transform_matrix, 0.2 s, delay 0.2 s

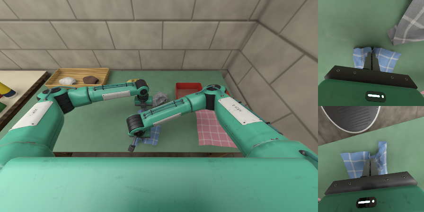R 346 101 30, 7 0 -100, 6 100 0, 2. L 540 100 31, -7 0 -100, 2 -100 0, 2. Base. Head 0 54. Camera 129 1 661, 58 0 -81, 0 -100 0
right matrix: -0.995 0.064 0.074 0.346 0.064 0.998 -0.002 0.101 -0.074 0.003 -0.997 0.030; gripper: 0.002
left matrix: 0.997 0.016 -0.073 0.540 0.016 -1.000 0.004 0.100 -0.073 -0.005 -0.997 0.031; gripper: 0.002
base: 0.000 0.000 0.000
head: 0.002 0.948

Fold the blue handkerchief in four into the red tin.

right matrix: -0.997 0.002 0.074 0.345 0.002 1.000 0.002 0.083 -0.074 0.002 -0.997 0.068; gripper: 0.000
left matrix: 0.997 0.007 -0.074 0.540 0.007 -1.000 0.004 0.084 -0.074 -0.004 -0.997 0.069; gripper: 0.000
